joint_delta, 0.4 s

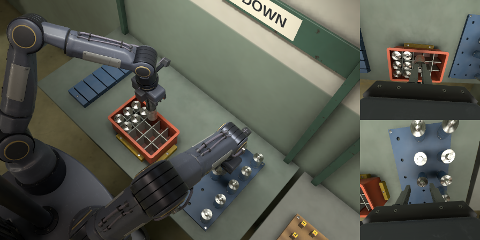R joints -2 26 -12 94 -13 59 -2, 476 -288 113, 0 6 -100, 0 -100 -6, 50. L joints -10 39 32 86 -35 74 51, 460 7 173, 0 -5 -100, 0 -100 5, 9. Torso joints 510. Base. Camera 79 -458 1138, 37 32 -87, 69 -72 3

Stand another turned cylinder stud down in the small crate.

R483505487501468496523500 L494514502502472508520491 B500500500
